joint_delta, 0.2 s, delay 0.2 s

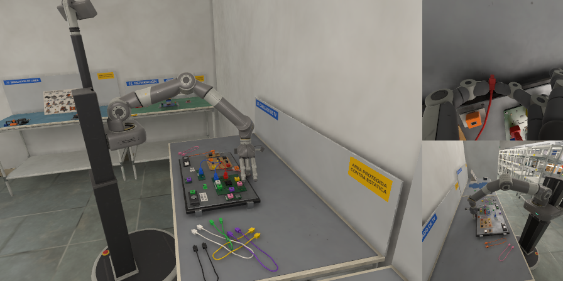R joints 12 70 -32 71 9 54 63, 609 -392 25, -11 -20 -97, -47 -85 22, 7, tips 0 -18 157, 30 113 166, 0 13 159, -30 110 168. Torso joints 882. Base. Camera -148 -1444 739, 43 83 -36, 87 -48 -6

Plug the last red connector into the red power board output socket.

R497490498507498504498493t500505498i500487508m500491495r500494504 B500500500
